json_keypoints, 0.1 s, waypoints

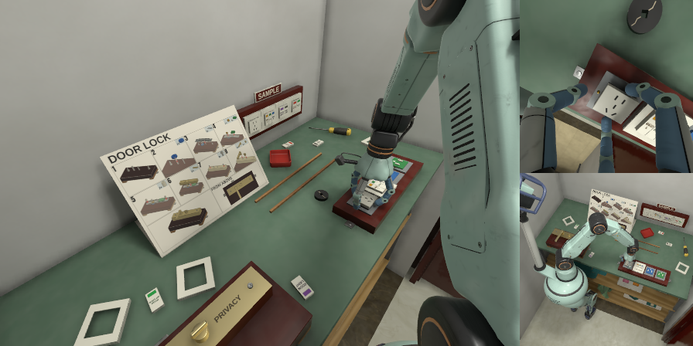R 283 -347 58, -1 11 -99, 9 -99 -11, 64, tips 0 -40 147, 34 20 147, -34 20 147. Base. Camera 65 182 547, 65 -48 -60, -63 -77 -6
{"arm": {"points": [283.9, -360.4, 176.9, 279.3, -305.7, 62.3, 287.0, -388.4, 53.0], "thumb": [0.0, -39.7, 146.6], "index": [34.4, 20.1, 147.0], "middle": [-34.5, 20.1, 146.7]}, "base": [0.0, 0.0, 0.000]}

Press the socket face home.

{"arm": {"points": [283.1, -359.9, 183.5, 278.4, -304.8, 69.0, 286.2, -388.3, 59.5], "thumb": [0.0, -39.6, 146.8], "index": [34.4, 20.2, 147.1], "middle": [-34.9, 20.6, 146.7]}, "base": [-0.1, 0.2, 0.000]}
